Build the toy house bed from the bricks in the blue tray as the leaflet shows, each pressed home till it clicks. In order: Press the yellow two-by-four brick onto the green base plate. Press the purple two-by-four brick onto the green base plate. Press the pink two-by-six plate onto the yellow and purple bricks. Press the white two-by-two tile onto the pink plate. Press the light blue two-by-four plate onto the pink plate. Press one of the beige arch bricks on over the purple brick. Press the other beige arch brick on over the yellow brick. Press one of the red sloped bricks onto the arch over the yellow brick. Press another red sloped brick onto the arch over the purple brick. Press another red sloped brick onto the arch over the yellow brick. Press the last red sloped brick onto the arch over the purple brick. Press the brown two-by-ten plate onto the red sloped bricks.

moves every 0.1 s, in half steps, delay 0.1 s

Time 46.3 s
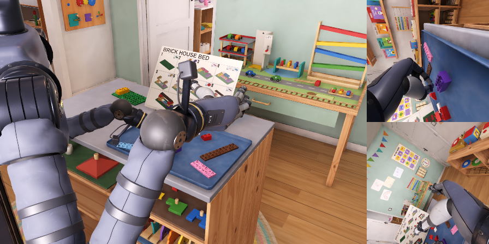C528 R519561406500497600598519501096t515488623i521606624m504606625r487607622l472604602e457622327 L493646487557564552433500574000t517460621i517449622m506456566r490459559l479459554e377640490

Lt499499500i500501500m500501506r500501506l500501505
Lt499505502i499493502m500500506r500501505l500501504
Lt499503501r500500502l500500502
L500498500t499507502i498491502
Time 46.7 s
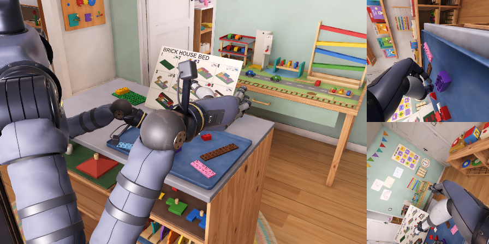C528 R519561406500497600598519501096t515488623i521606624m504606625r487607622l472604602e457622327 L493646487557564551433500574000t516463623i516445624m507456573r490460565l478461559e377640490

L493490502500502500500t500514501i499486501
L485480503499504502500t500521500i499479500
L486484504
hold
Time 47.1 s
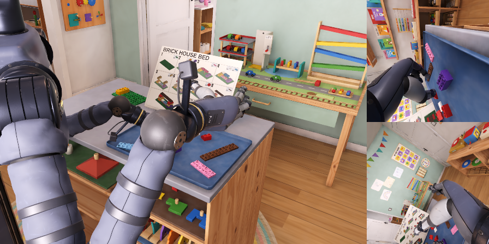C528 R519561406500497600598519501096t515488623i521606624m504606625r487607622l472604602e457622327 L491644488558564550434500576024t515480625i515426626m507456574r490460566l478461560e376639492

hold
hold
L500520500t500493500i500503500
L500542500501500498500t500486500i500512500
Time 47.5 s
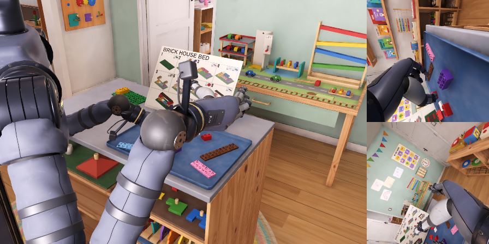C528 R519561406500497600598519501096t515488623i521606624m504606625r487607622l472604602e457622327 L491644488558564550434500575033t515486624i515420625m507456574r490460566l478461560e376639492

L500550500
L498544499t500490500i500512500
L498526499t500491500i501511500
Lt501498499i501505499
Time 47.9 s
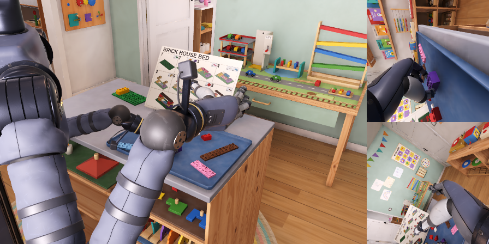C528 R519561406500497600598519501096t515488623i521606624m504606625r487607622l472604602e457622327 L491653488558564550434500575016t514474624i514431626m507456574r490460566l478461560e373639492

Lt503488496i503513496m500500498r500500497l501500498
Lt504478492i504522491m500500497
Lt504476492i504523492m500500497r500500497l501499497
L499500502t503475492i503524492m500500497r500500497l501499497
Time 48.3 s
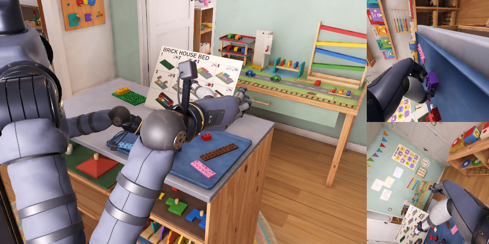C528 R519561406500497600598519501096t515488623i521606624m504606625r487607622l472604602e457622327 L491653488558564550434500576014t514474624i516433625m507456572r490460564l479461558e372639491

L499488502m500500497
L500474500m500500497r500500497l500500498
L500464500t503482495i503517495m500500497r500500497l500500498
L500466500t502489498i502510498m500500497l500500498e511502499
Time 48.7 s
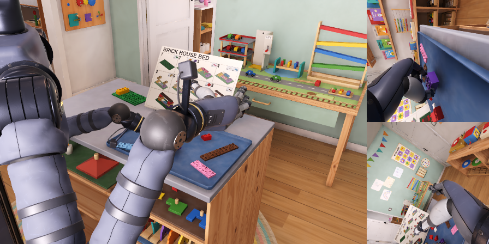C528 R519561406500497600598519501096t515488623i521606624m504606625r487607622l472604602e457622327 L491650488558564550434500576014t515474624i515433625m507456568r490460560l479460555e373639492

L500480500m500500497r500499497l500499498e508502496
Lm500500497l500499498e504500498
Lm500500497r500499498l500499498
hold
L497500503
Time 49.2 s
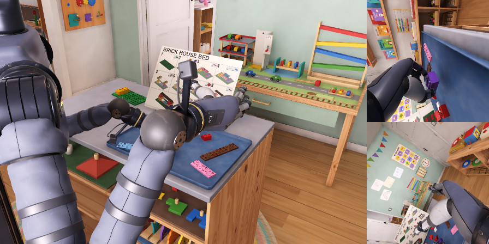C528 R519561406500497600598519501096t515488623i521606624m504606625r487607622l472604602e457622327 L491646488558564550434500576015t515474624i515432626m507456564r490459557l478459552e375639492

L487496515i501512497m500499499r500499499l500499499
L471494531
L450492557
L432490578500498500500e423462561
